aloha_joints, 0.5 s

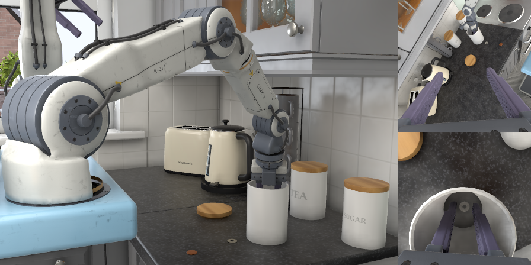R joints -26 61 73 13 34 139, 794 105 970, 13 21 -97, 84 -54 0, 29. L joints 95 -6 100 42 109 30, 413 397 1433, 66 -32 -68, -71 -57 -41, 80. Torso joints 854. Camera 232 -764 1310, 39 91 -14, 92 -40 1
[1.662, -0.110, 1.753, 0.725, 1.911, 0.531, 1.00, -0.461, 1.062, 1.279, 0.228, 0.600, 2.431, 0.36, 0.854]

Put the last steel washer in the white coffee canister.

[1.661, -0.111, 1.753, 0.725, 1.910, 0.531, 1.00, -0.391, 0.841, 1.622, 0.870, 0.369, 1.768, 0.36, 0.854]
